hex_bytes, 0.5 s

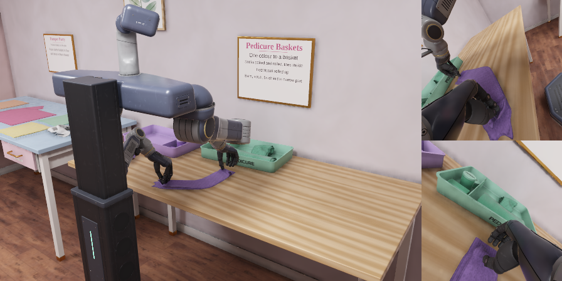R 55 711 1711, 1 100 7, 63 -6 77, 28, tips 15 25 125, 21 68 125, 4 69 125, -13 69 121, -28 71 109. L -225 725 1578, 4 100 -4, -100 4 7, 0, tips 13 -42 124, 23 -43 123, 4 -51 128, -13 -46 122, -28 -48 109. Base. Camera 751, -1 32 95, 100 2 0

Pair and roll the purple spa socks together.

61E69A60B85D7D7666B3480080080080080080080080080080080080080080080080077270E66E7E97F7FFF800800800800800800800800800800800800800800800800800800
